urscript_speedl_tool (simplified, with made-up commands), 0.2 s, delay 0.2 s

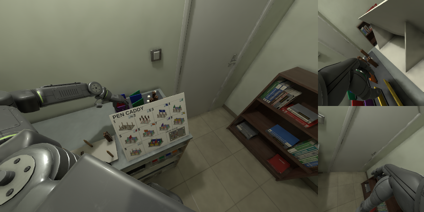R 429 115 254, 0 100 0, 39 0 92, 81, tips 13 -10 103, 18 89 104, 3 90 105, -11 90 102, -24 88 86. L -237 521 436, 0 100 -1, -92 0 -39, 36, tips 13 -15 104, 20 -64 106, 5 -63 105, -8 -34 55, -18 -33 50. Base. Head 23 49. Camera 678, 0 75 66, 100 0 0

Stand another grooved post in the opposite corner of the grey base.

right: speedl(in_tool([0.000, 0.000, 0.000, 0.00, 0.00, 0.00]), a=5)
right: rq_move(0)
right: set_thumb([0.000, 0.000, 0.000])
right: set_index([0.000, 0.000, 0.000])
right: set_middle([0.000, 0.000, 0.000])
right: set_ring([0.000, 0.000, 0.000])
right: set_little([0.000, 0.000, 0.000])
left: speedl(in_tool([0.013, -0.218, 0.018, 0.00, 0.00, -0.02]), a=5)
left: rq_move(141)
left: set_thumb([0.000, 0.000, 0.000])
left: set_index([0.000, 0.000, 0.000])
left: set_middle([0.000, 0.000, 0.000])
left: set_ring([0.000, 0.000, 0.000])
left: set_little([0.000, 0.000, 0.000])
set_base([0.000, 0.000, 0.00])
set_head([0.00, 0.00])
